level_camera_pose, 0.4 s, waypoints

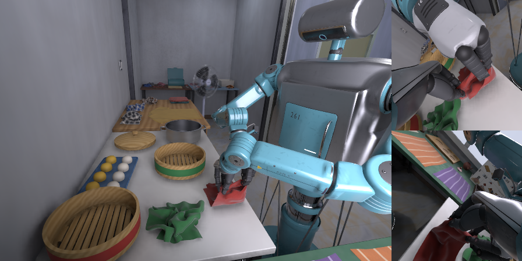R 182 384 542, 0 100 1, 19 1 -98, 0, tips 15 38 125, 22 49 125, 4 48 125. L 102 404 526, 0 100 0, 29 0 -96, 0, tips 16 -36 126, 22 -50 126, 6 -49 125. Base. Camera 1274, 1 36 93, 100 -3 0
R545596385500600501519501402000t500500500i500500500m500500500 L526601381500600500529500404000t500500500i500500500m500500500 B500500500

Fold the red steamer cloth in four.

R545597389500600501519501402000t504530485i497480490m500492495 L525602384500600500529500404001t503468486i496521490m499509495
